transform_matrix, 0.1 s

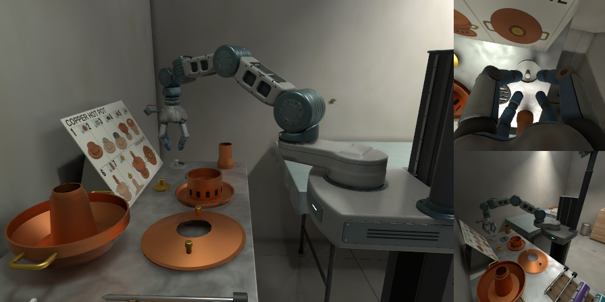R 632 -369 915, 0 0 -100, -54 -84 0, 44, tips 0 -31 157, 32 0 158, 0 32 158, -32 0 158. Base. Camera 328 739 1223, 8 -96 -28, -100 -9 0
matrix: 0.841 -0.541 0.000 0.632 -0.541 -0.841 -0.003 -0.369 0.002 0.003 -1.000 0.915; gripper: 0.044; thumb: 0.000 -0.031 0.157; index: 0.032 0.000 0.158; middle: 0.000 0.032 0.158; ring: -0.032 0.000 0.158
base: 0.000 0.000 0.000

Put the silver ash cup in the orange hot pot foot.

matrix: 0.841 -0.541 0.001 0.633 -0.541 -0.841 -0.004 -0.368 0.003 0.003 -1.000 0.900; gripper: 0.036; thumb: 0.000 -0.026 0.156; index: 0.024 0.000 0.155; middle: 0.000 0.025 0.155; ring: -0.025 0.000 0.155
